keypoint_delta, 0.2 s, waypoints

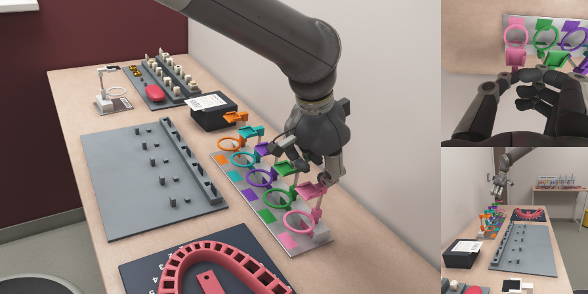R 220 436 564, 30 94 15, -44 -1 90, 0, tips 0 0 176, 30 14 132, 0 14 132, -30 14 133. Base. Camera 1463, 2 56 83, 100 -4 0

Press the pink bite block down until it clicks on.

R499510499500500499500500499t500499501i500500499m500500500r500500500 B500500500
